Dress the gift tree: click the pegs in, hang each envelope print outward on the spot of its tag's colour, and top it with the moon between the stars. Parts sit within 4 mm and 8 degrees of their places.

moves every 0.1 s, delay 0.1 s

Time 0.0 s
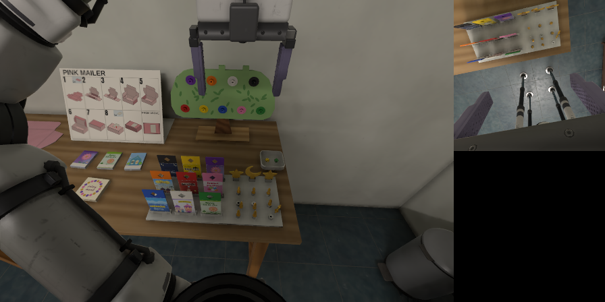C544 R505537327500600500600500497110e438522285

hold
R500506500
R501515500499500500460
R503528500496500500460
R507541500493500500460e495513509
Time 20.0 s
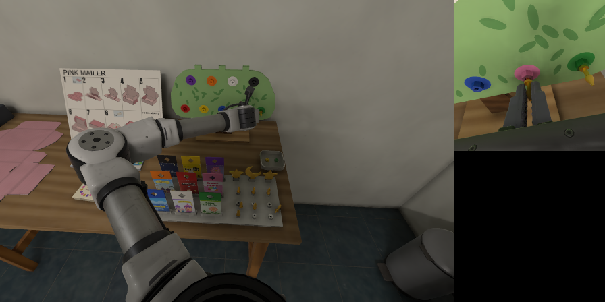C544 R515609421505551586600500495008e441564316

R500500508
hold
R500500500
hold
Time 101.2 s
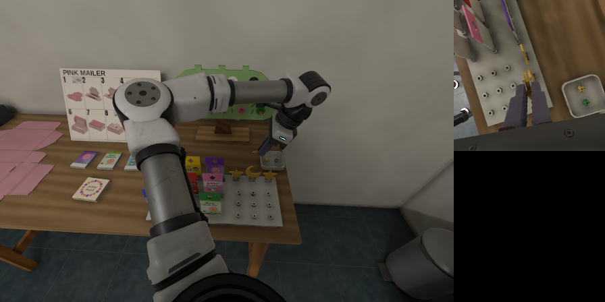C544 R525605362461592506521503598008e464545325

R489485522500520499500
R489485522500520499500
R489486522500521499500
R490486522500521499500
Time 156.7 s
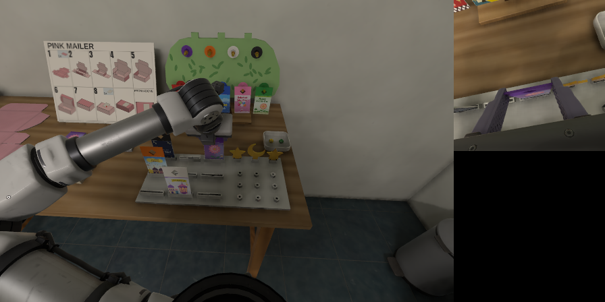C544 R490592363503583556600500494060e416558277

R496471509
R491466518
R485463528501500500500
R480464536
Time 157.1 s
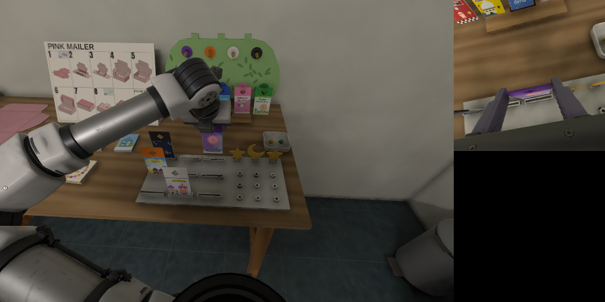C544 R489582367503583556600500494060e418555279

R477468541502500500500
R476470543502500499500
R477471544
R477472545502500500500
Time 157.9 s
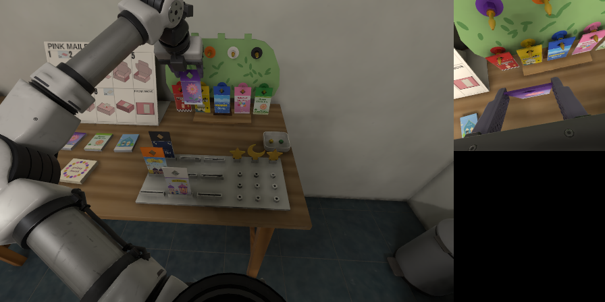C544 R472558400504581559600500493060e428548294

R489488537
R494494527
R498498515
hold
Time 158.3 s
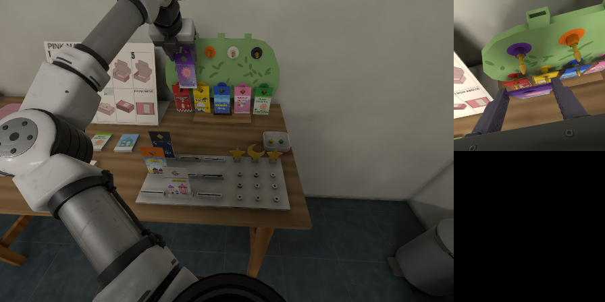C544 R467553415505580560600499493060e436546303

hold
hold
hold
R500500505
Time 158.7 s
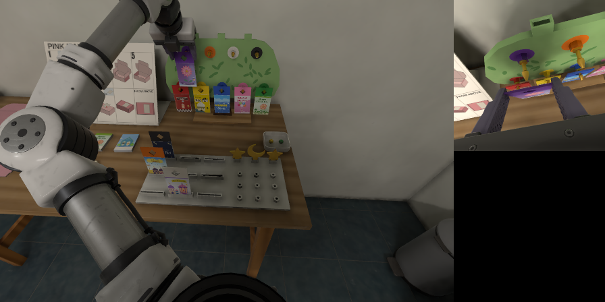C544 R466553417504580560600500493060e436545304

R500499509501500500500
R500500513
R501500514
R501501514
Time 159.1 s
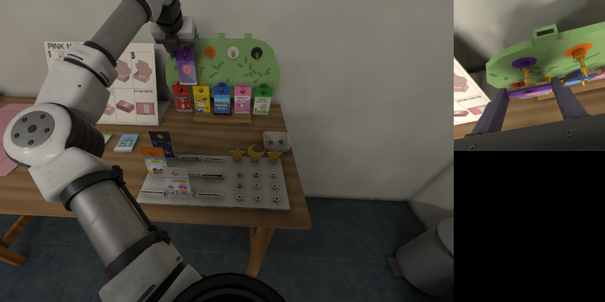C544 R466553420504579561600500493060e438546306

R501501513
R500502509
R501503505
R500503502
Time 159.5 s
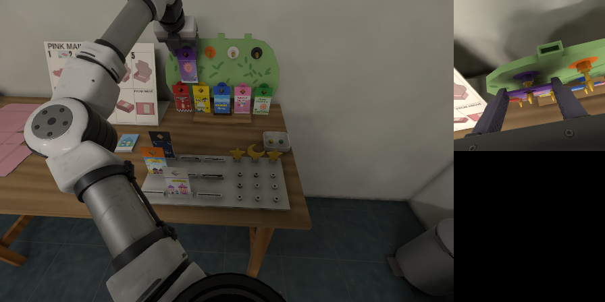C544 R467553425504579561600500493060e442546310

R500502501
hold
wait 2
R500500500500500500514
R500500500500500500509
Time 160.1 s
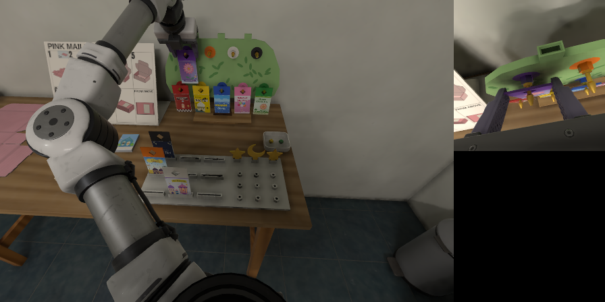C544 R467554425504579561600500493060e442546310

hold
hold
hold
hold
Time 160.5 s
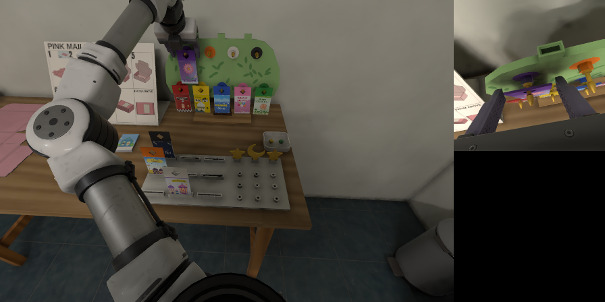C544 R467554425504579561600500493069e442546310

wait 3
R499497492
R499495483
R496494472
R494498463
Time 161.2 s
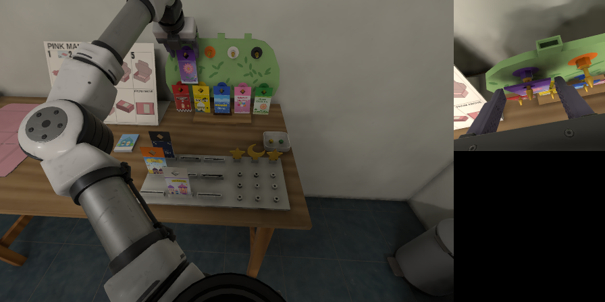C544 R466553422504579561600500493069e440546308

R490506455499500500500e469508466
R487513449
R485519448498500500500
R484522448
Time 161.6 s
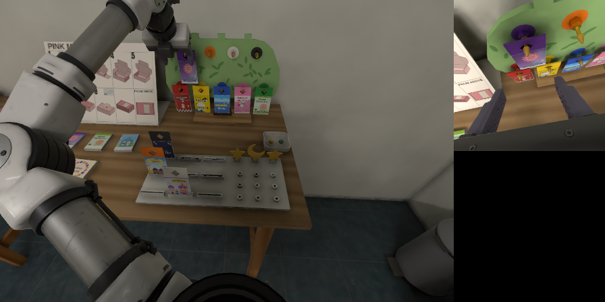C544 R463555406504579561600500493069e428548295

R485525449498500500500
R485527449
R485528450498500500500
R485529452
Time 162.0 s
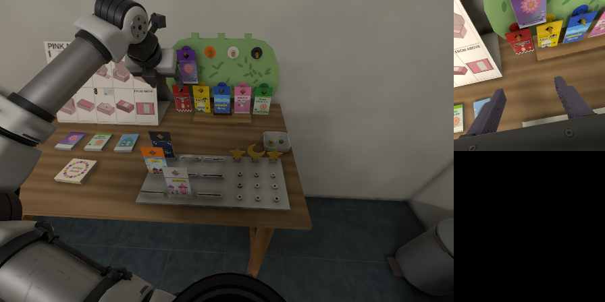C544 R457564385503580560600500494069e417555277

R486531454498500500500
R488532458
R492527470
R496521482
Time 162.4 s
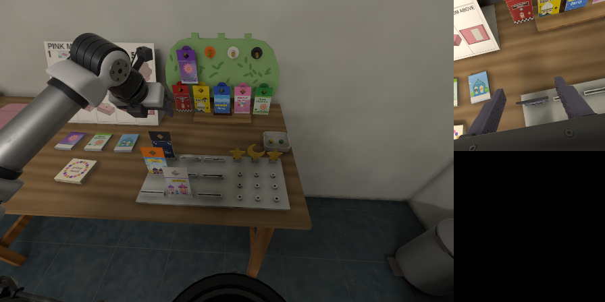C544 R451576367503581559600500494069e411564258

R498512493499500500500
R499505497
hold
hold
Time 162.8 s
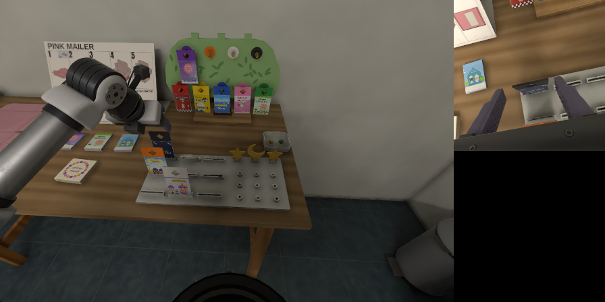C544 R450582362503581558600500494069e410568253

hold
R500507504499499500500
R500514506498499500500
R501520508498499500500
R501519507
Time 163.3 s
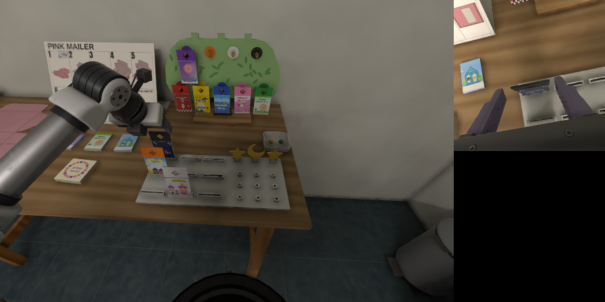C544 R450585364503582557600500495069e410568254

R501518506
R500515505
R500510503
hold
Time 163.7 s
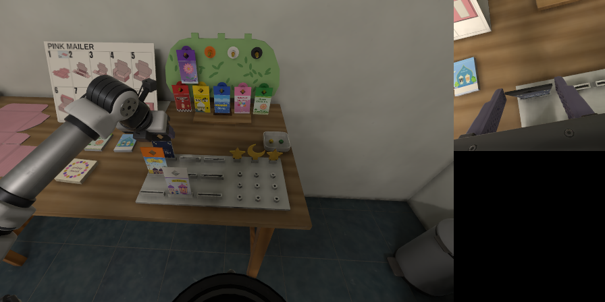C544 R451592366503583556600500495069e410571256

hold
R500499500500500500488
hold
R500500500
hold
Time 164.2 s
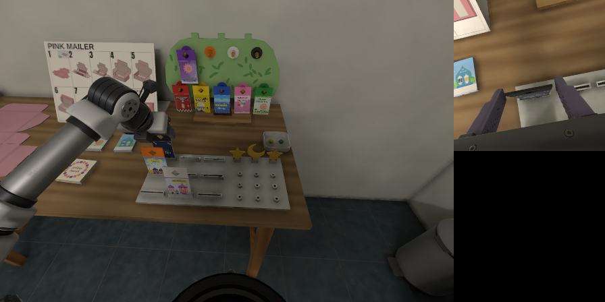C544 R451592366503583556600500495065e410572256

hold
hold
R500500500500500500496
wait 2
R500491501
R501481502
R510470506
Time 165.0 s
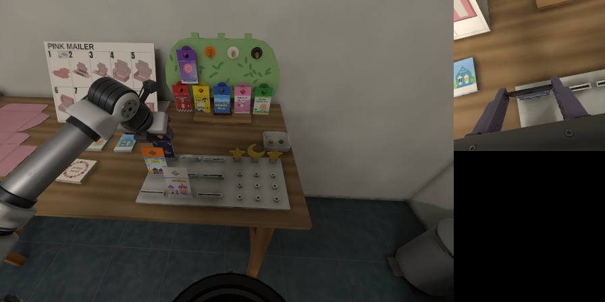C544 R451591366503583556600500495060e410571256

R521465511501500500500
R535465517
R543469521501500500500
R549473524e516475544
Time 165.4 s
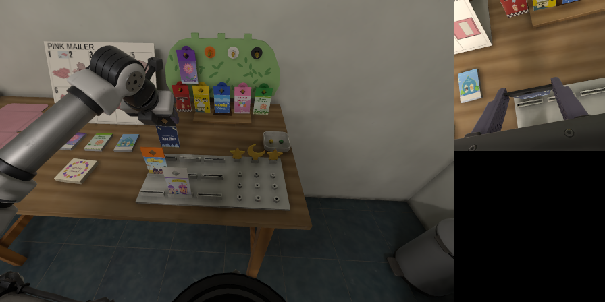C544 R458579370502582557600500495060e412562264

R549476525502501500500
R550478525
R550479526
R551481526501500499500
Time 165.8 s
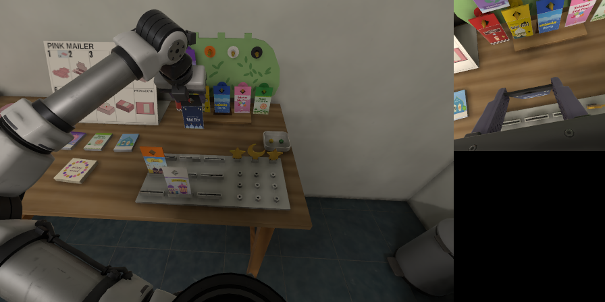C544 R477568380503581558600501494060e420552281

R551482527502500499500
R550483528
R550483529502501500500e537491543
R549484531e540500546
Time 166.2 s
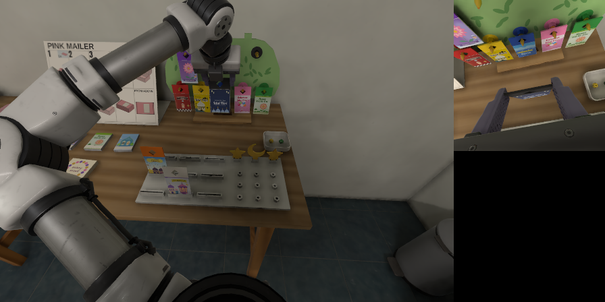C544 R498561390503581559600500495060e432543298

R548486533e542500542
R544488535502500500500
R539489535e543498531
R527492531e535507527
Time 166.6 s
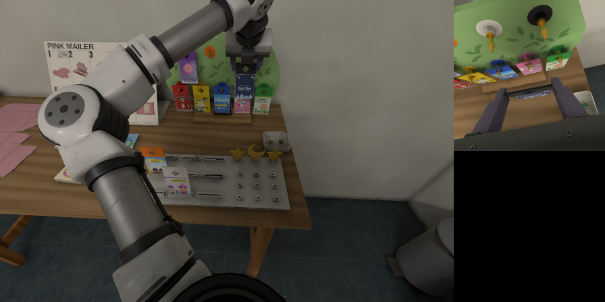C544 R517555403504580560600500494060e449541314

R515497525e525509519
R505499515
hold
hold
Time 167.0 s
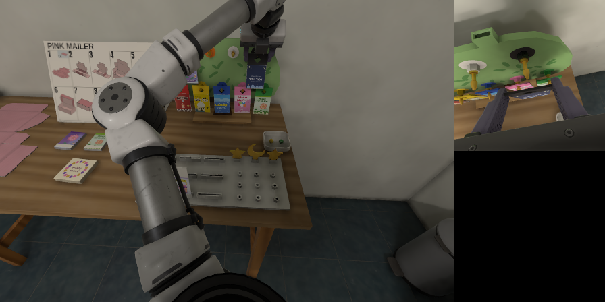C544 R525553413504579561600500494060e460543322

hold
hold
R499499505500500499500
R499497509501500499500
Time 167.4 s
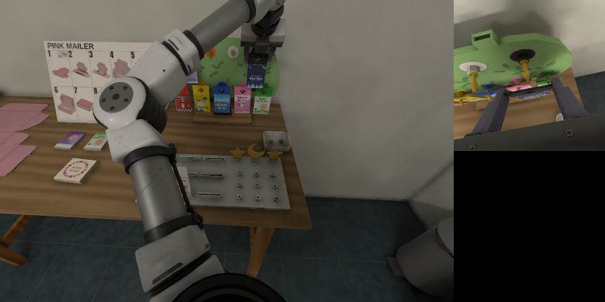C544 R525553414504579561600500494060e460543322

R500498513501500499500
R501499514
R501500514
R501501513
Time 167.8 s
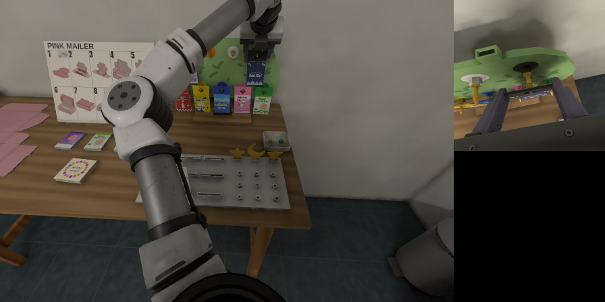C544 R525552419505579562600499494060e463543324

R501502509
R500504505
hold
R500502500
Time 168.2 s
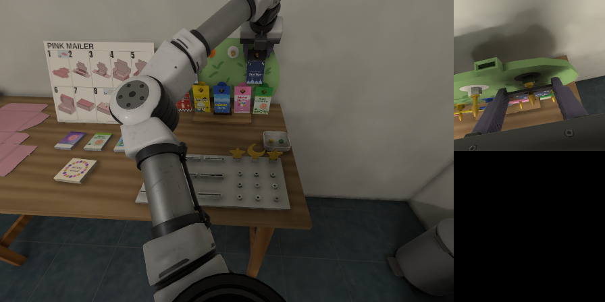C544 R525553422505578562600499494060e465544325

hold
hold
hold
R500500500500500500514
R500500500500500500509
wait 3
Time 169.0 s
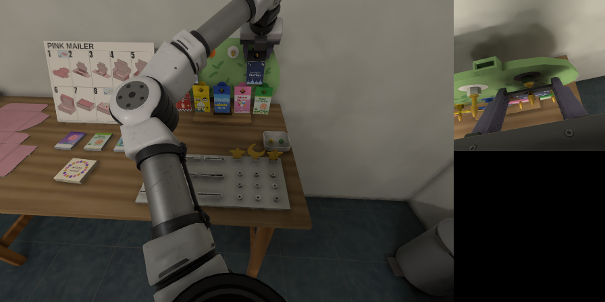C544 R525553422505578562600499494063e465544325

hold
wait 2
R500497493
R498494484
R493492474
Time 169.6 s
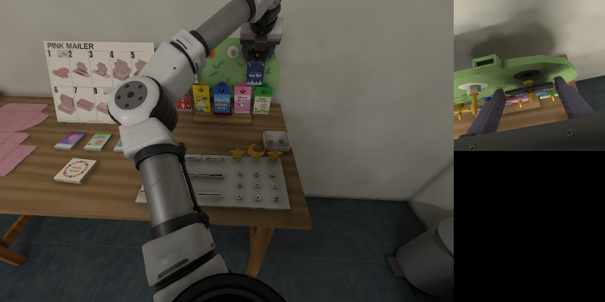C544 R525553420505578562600499494069e465544325

R488493468
R478496463
R468501460499500500500e460506476
R461505459498500500500
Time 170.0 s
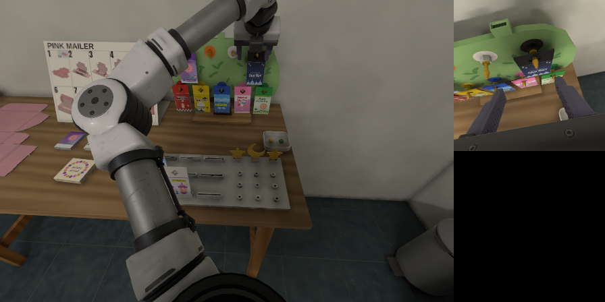C544 R518550407505578562600499494069e455542319

R459508460
R458509462
R457511463
R457512464498500500500
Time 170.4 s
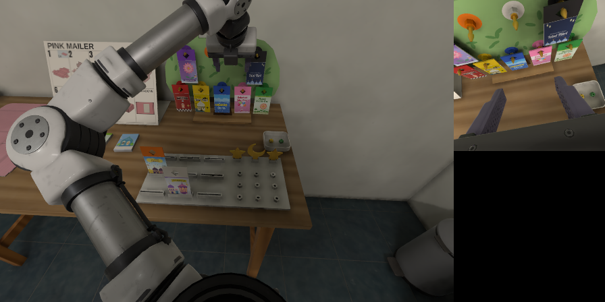C544 R502554392505579561600499494069e438547306

R457513464
R457514465498500501500e469523463
R457515465
R457516466
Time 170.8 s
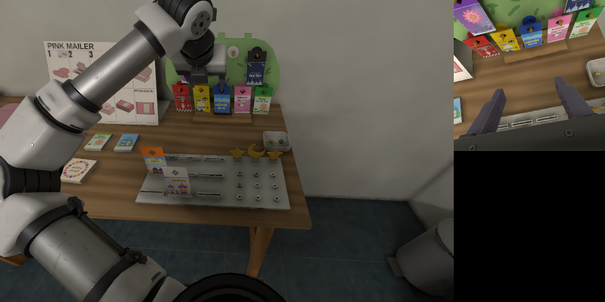C544 R485559377504580560600500494069e424554291

R457517466498500500500
R457518466
R458519466
R459521466
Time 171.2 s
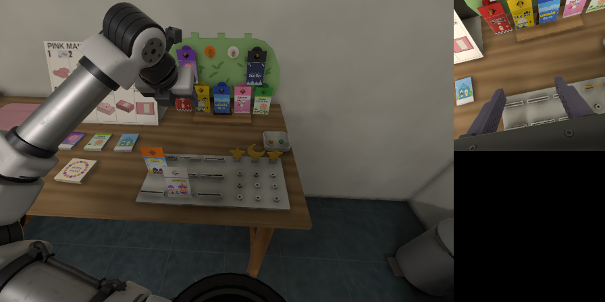C544 R468566364504581559600499494069e415564274

R461522466498499500500
R464524467
R469526469
R479524477
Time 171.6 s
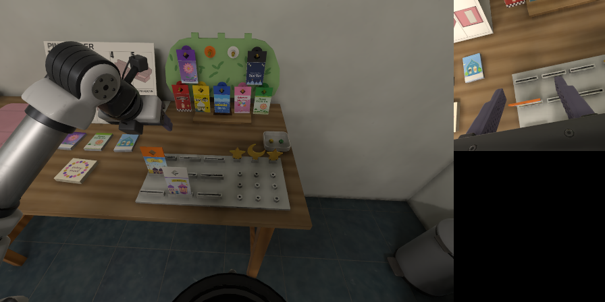C544 R453575351504581558600499494069e410577256

R489519486
R497511494
hold
hold
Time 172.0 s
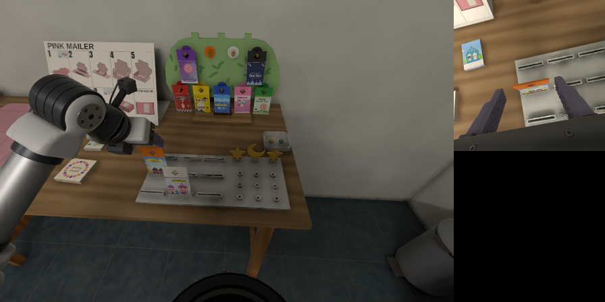C544 R449581345504582558600499494069e410585246

hold
R500507503499500501500
R501515505499501502500
R501520507
R500520507
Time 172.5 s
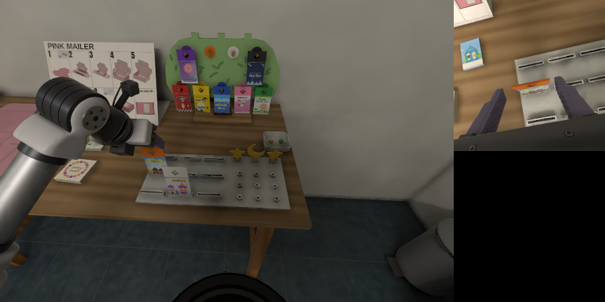C544 R449584346503582557600501494069e410586247

R500518506
R501515505
R501509503
hold
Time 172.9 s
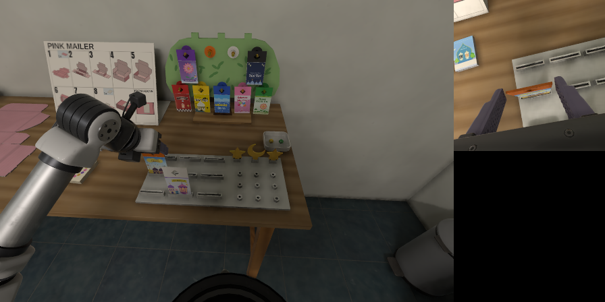C544 R449591349503582557600501493069e411590247

hold
R499500500500500500488
hold
hold
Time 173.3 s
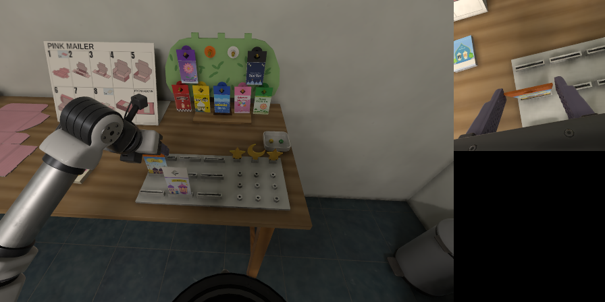C544 R449592349503582557600501493069e411591247

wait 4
R500500500500500500496
hold
hold
R501491500
R502481502
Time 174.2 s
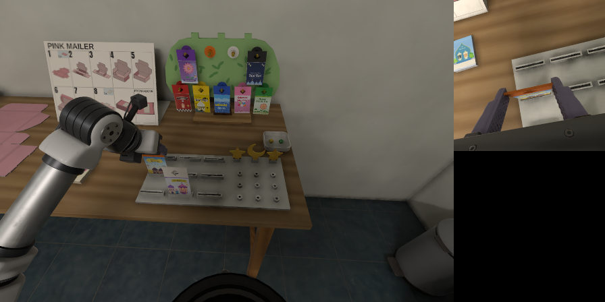C544 R449592349503582557600501493060e411591247

R506470510
R512465520e498472530
R519464531501500500500e501468541
R524467538
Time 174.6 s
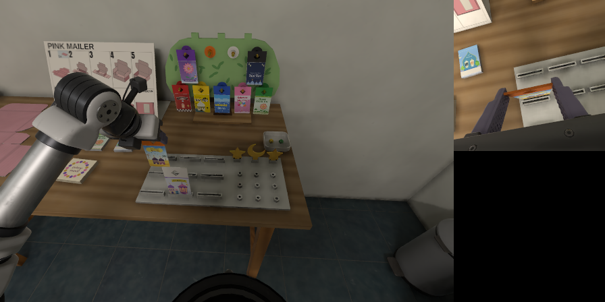C544 R452582353503582557600501493060e410582254

R527470543502500500500
R528472545
R528475547
R529476548502500500500
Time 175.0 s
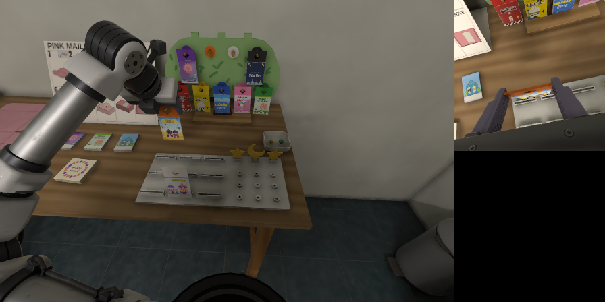C544 R462569369503582558600501493060e414569273

R529478548
R528479548e526482545
R527480549502500500500e529482543
R526482550e532482541
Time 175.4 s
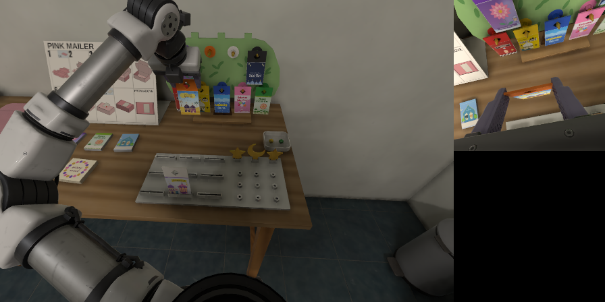C544 R473560388503581559600501493060e423558292

R524484550502500500500e534483538
R521486548
R515491540
R509495529
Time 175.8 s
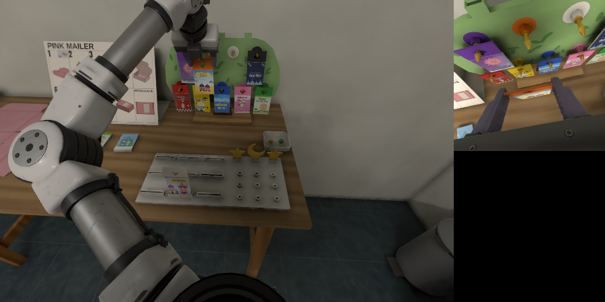C544 R483553407503580560600501493060e436551307

R503499515
hold
hold
hold
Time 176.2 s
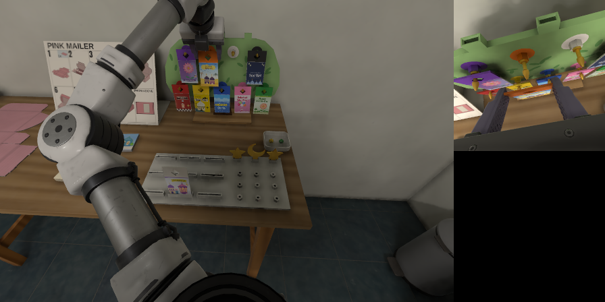C544 R486552415503579561600501493060e442550312

hold
R500501507501501499500
R500501513
R500502516501500499500
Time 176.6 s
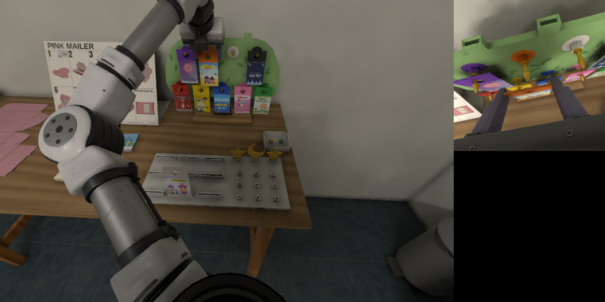C544 R486552417504579561600501493060e442550312

R501501515
R501500514
R501500512
R500502509
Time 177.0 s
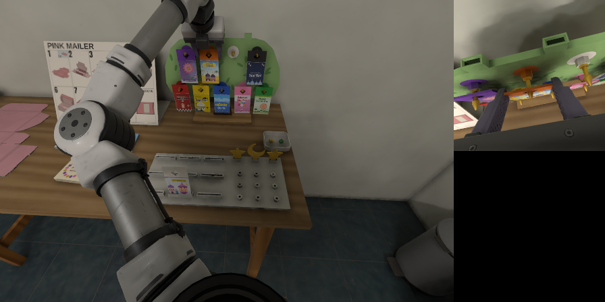C544 R486552423504579562600500493060e446550315

R500504505
hold
R500502501
hold
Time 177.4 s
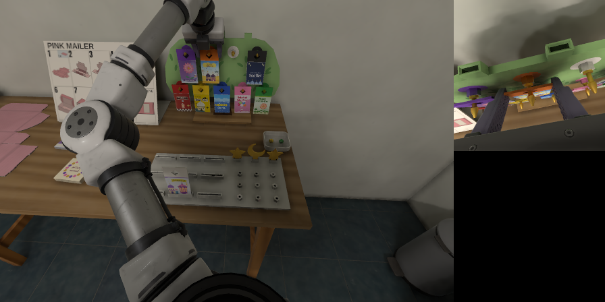C544 R486554425504578562600500493060e447550317

hold
hold
R500500500500500500514
R500500500500500500509
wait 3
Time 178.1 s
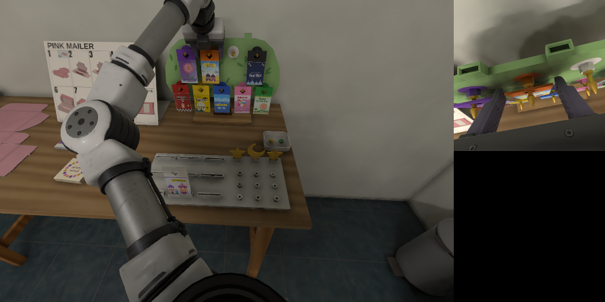C544 R486554425504578562600500493069e447550317

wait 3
R500497492
R499494484
R497492473
R496494465
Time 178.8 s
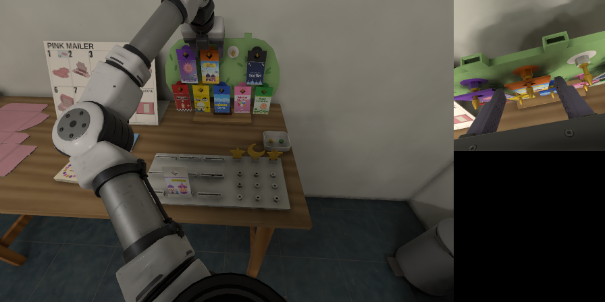C544 R486552421504578562600500493069e445550315

R493498455e471506475
R491502448500500500500
R490507445
R490510445
